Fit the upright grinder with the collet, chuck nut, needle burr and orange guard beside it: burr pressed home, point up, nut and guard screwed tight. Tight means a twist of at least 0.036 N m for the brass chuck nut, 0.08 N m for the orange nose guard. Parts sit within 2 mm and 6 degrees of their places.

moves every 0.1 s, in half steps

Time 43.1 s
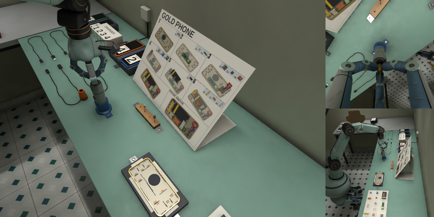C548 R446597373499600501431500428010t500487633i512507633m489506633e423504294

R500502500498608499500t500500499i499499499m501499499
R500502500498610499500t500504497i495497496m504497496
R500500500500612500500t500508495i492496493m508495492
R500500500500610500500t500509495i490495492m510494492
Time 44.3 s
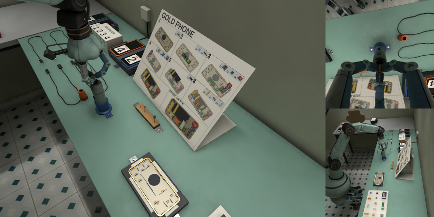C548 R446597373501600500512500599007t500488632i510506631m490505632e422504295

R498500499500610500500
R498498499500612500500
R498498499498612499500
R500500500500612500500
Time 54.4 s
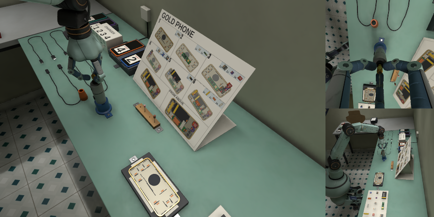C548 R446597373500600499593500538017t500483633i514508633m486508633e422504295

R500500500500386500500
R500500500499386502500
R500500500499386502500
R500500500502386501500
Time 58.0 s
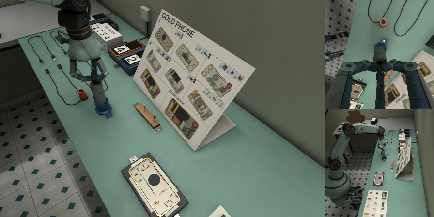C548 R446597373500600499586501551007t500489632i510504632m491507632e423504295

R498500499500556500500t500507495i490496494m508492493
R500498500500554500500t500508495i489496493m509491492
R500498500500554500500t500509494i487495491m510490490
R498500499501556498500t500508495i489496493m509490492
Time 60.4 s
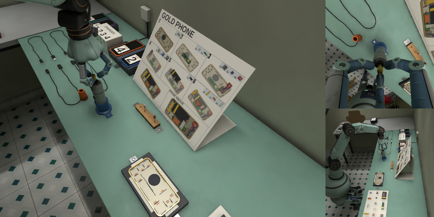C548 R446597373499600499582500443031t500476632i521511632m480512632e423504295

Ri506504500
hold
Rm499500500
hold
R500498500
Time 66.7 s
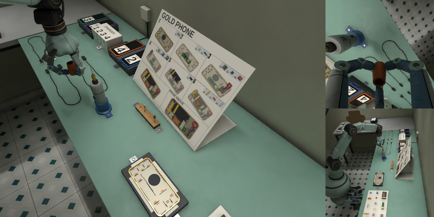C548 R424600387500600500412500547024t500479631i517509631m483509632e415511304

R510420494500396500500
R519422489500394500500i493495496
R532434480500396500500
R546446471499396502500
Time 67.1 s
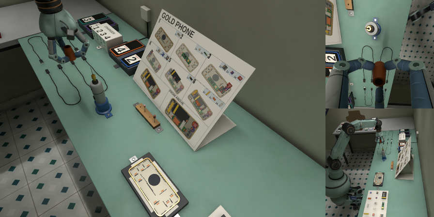C548 R429584383500600501404500471024t500479631i517509632m483509632e416506299

R558462464499398502500
R566476461500404500500
R562492461500420500500
R550502467500440500500
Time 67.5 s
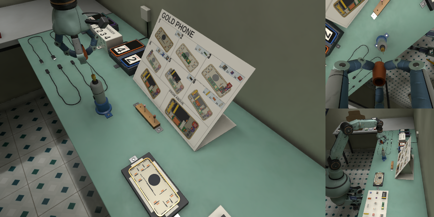C548 R442580375499600501442500419024t500479631i517509631m483509632e420502293

R533510479498466499500
R519514489499486497500
hold
R501504498
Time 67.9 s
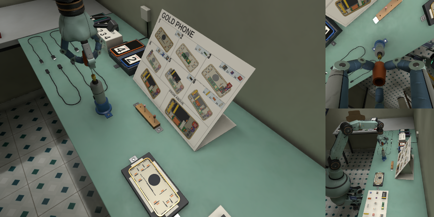C548 R446582373500600500451500413024t500479631i517509631m483509632e421501291

R500500500500500500500
hold
R500502500
R498516499
R498530499
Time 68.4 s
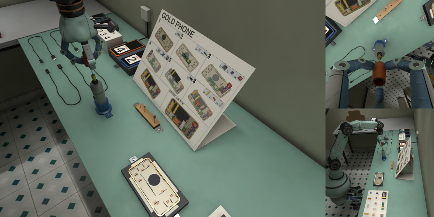C548 R446583372500600500451500413024t500479631i517509631m483509632e422501291

R498538499
R498542499
R498544499
R500544500
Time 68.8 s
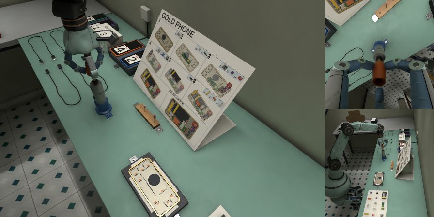C548 R446592372500600500451500413024t500479631i517509631m483509632e422503293

R500536500
R500526500
R500518500
R501514498
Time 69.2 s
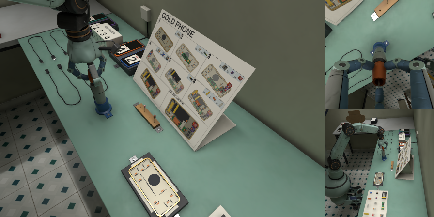C548 R446598372500600500451500413024t500479631i517509631m483509632e422504295

R500508500
hold
hold
hold
R500500500502502501500
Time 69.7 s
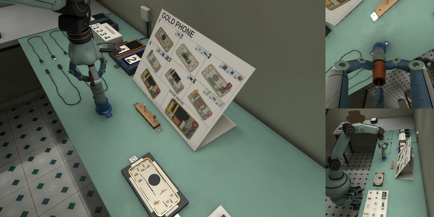C548 R446600372500600500451500413024t500479631i518509632m484508632e423504295

R500502500500506500500
R498504499500530500500
R498504499500568500500
R498504499500596500500
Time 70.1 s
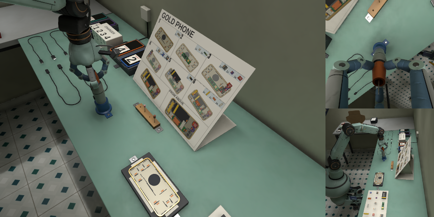C548 R446600373500600501430501428024t500478631i518508631m484509631e423504295

R499504502500606500500
R499502502500608500500
R500502500498608499500
R500502500497608501500
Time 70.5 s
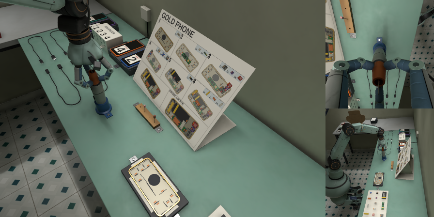C548 R446600373501600501400501499024t500478631i518508631m484508631e422504295

R500502500500606500500
R500502500500608500500
R500502500500608500500
R500502500500608500500
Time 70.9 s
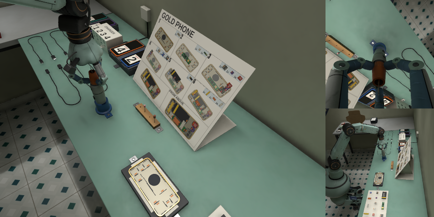C548 R446600373501600500430500571024t500478631i517508631m483508631e423505296

R500502500500606500500
R501502498500606500500
R501502498500606500500
R501502498500606500500t500505499m507495496
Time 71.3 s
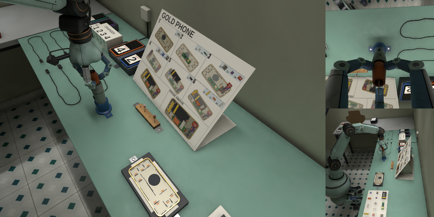C548 R446600373501600500501500600024t500479631i517509631m483509631e423505296

R501502498500608500500
R501502498500608500500
R501502498500606500500
R501502498500606500500
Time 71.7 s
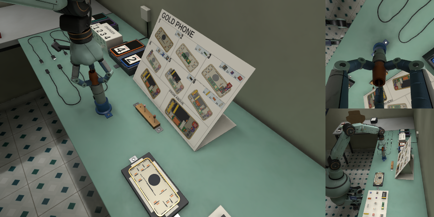C548 R447600373500600500572500569024t500479632i517509631m483508632e423505296

R499502497500608500500
R499502497500606500500
R499502497498608499500
R499502497498606499500
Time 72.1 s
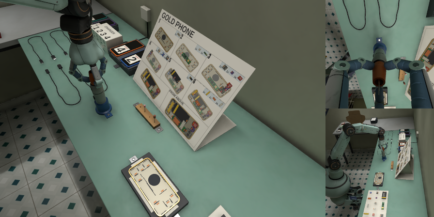C548 R447600373500600499600500495024t500479632i517509632m483508632e423505296

R499502497500606500500
R499502497500608500500
R498502499500608500500
R498502499499606497500
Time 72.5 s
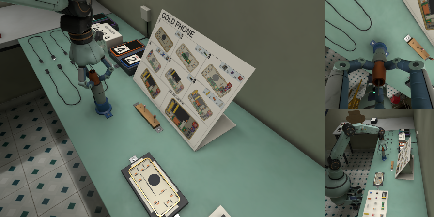C548 R446600372499600500566501425024t500479632i517509632m483508632e423505296

R496502498499606497500
R498502499500606500500
R498502499500598500500
R498502499500558500500
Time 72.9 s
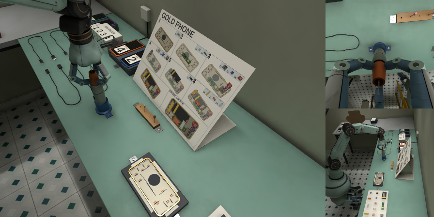C548 R446600372499600501496501400024t500479632i517509632m483508632e423504295

R498502499500520500500
hold
hold
R498502499498494499500t500504498i495496497m505497497
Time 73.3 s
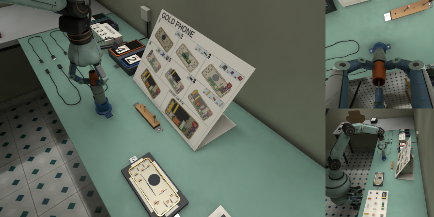C548 R446600372499600501486501401024t500479632i518509632m483508632e423504295

R498502499500484500500t500501499i498499499m502499499
R500502500499446502500t500499500i501501500m499501500
R500500500499408502500t500497500i503502500m497502500
R499502502500392500500t500497500
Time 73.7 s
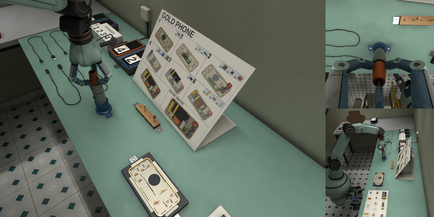C548 R446600372499600500525500403027t500477632i519510632m482509632e423505295

R499500502500390500500
R502500501500388500500t500499500
R502500501502386501500
R500500500502388501500m498501500
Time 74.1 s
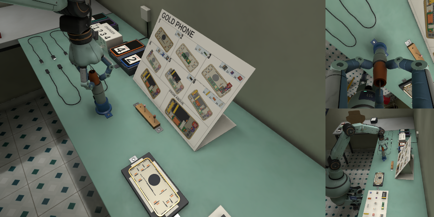C548 R446600373500600500589500454031t500475632i521511632m480510632e423505296

R499498502500390500500i501501500m498502500
R499500502500388500500i501501501m499502501
R500500500499388502500t500501501i501501501
R501500498499388502500
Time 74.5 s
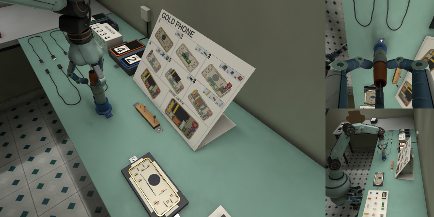C548 R446600373500600499594500534034t500475632i522511632m479512632e423505296

R500500500500388500500i500501500
R500500500500388500500
R500500500500388500500
R502500501500390500500
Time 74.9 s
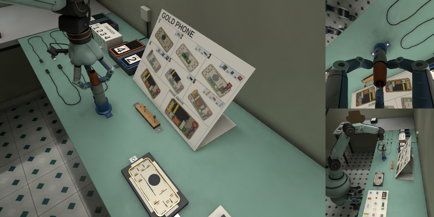C548 R446600373501600499537500593033t500475633i522512633m479512633e423505296

R500500500500388500500
R500500500499386502500
R500500500499390502500
R500500500500390500500
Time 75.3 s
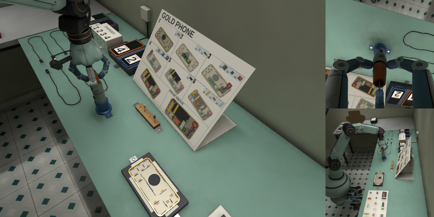C548 R446600373501600500456501590033t500475633i522512632m479512633e423505296

R500500500502386501500
R500500500500386500500
R500500500500388500500
R500500500500388500500
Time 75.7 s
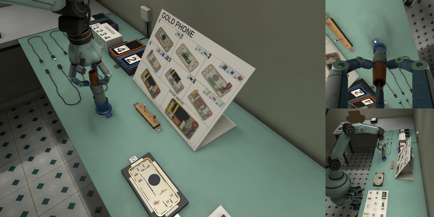C548 R446600373501600501404500527033t500475633i522512632m479512633e423504295

R500500500500388500500
R500500500500388500500
R500500500499390502500
R500500500499388502500
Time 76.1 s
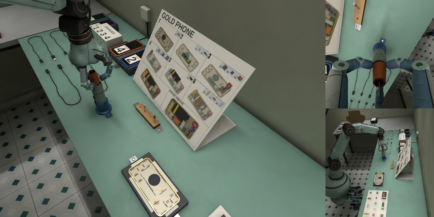C548 R446600373500600500415500447033t500475633i522512632m479512633e423505295

R500500500502394501500
R500500500502434501500
R500500500500476500500
R500500500
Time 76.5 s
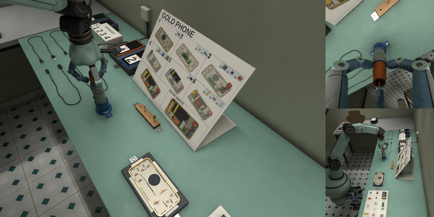C548 R446600373499600500452500412033t500475633i522512632m479512633e423505296

hold
Rt500505500i496498500m505498500
R500500500500504500500
R500500500500514500500t500505500i496498500m505497500
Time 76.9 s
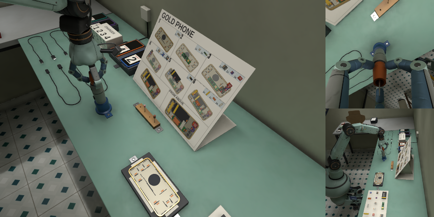C548 R446600373499600500449500414027t500479633i519511633m482511633e423505295

R500500500500552500500t500498500i496498500m502499500
R500500500500590500500t500501498i498499498m502498498
R500502500500608500500t500504497i494497496m506496496
R500502500498612499500t500507496i492495494m509494494
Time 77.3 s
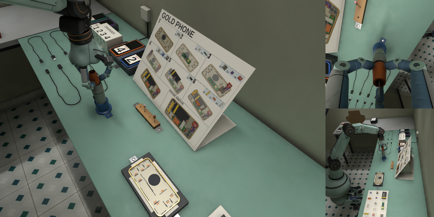C548 R446600373500600501407500462025t500479632i518510632m483510632e423504295

R500500500498612499500
R500500500500612500500
R501498498501612498500
R501498498498612499500
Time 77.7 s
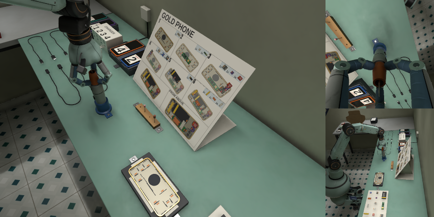C548 R446600373501600501410500544024t500479632i517510632m483510632e423504295

R501500498500612500500
R501500498500612500500
R499498497500612500500
R499500497500612500500
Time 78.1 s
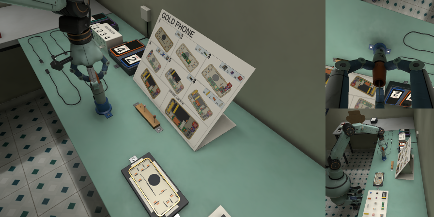C548 R446600373501600500473500596024t500479632i517510632m483510632e423505296

R499500497500610500500
R499498497500610500500
R499498497500614500500
R498500499500612500500
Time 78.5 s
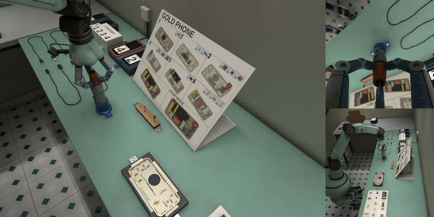C548 R446600373501600500553500585024t500480632i517510632m484510632e423505296

R498500499500610500500
R498498499500612500500
R498498499500610500500m508493494
R498500499500612500500
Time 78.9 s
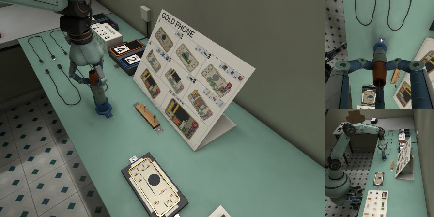C548 R446601373500600499598500518024t500479632i517510632m483510632e423505296

R498500499500614500500
R498498499500612500500
R497498501500612500500
R497500501500612500500
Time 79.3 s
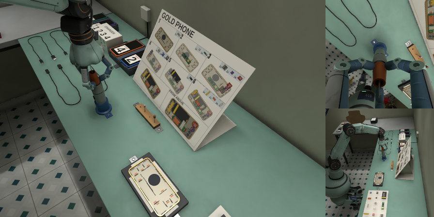C548 R446601373499600500578501438024t500479632i517510632m483510632e423505296

R497500501501610498500
R499498502499612497500
R499498502498612499500
R499500502500604500500
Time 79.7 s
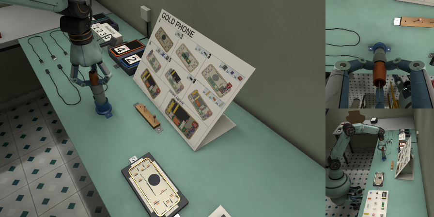C548 R446601373499600500508500400024t500479632i517510632m483509632e423505296

R500498500500566500500
R500498500500524500500
hold
hold
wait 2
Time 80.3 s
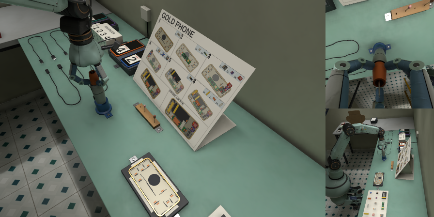C548 R446601373499600500488500401024t500479632i517510632m483509632e423505296

hold
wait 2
R499498502500496500500t500503499i496497498m504497497
R499498502500484500500t500499500i499500500m501500500
R500498500500448500500t500498500i502501500m498501500
